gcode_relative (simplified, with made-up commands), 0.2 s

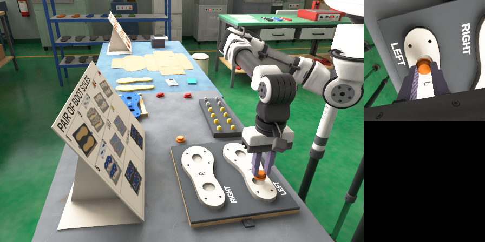R 570 182 68, 0 0 -100, 100 1 0, 22. Base. Camera 875 689 510, -16 -86 -48, -98 18 2

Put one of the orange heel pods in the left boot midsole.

G91 G1 X0.3 Y-1.5 Z-12.5 A0.0 B0.0 C0.0 S0.2
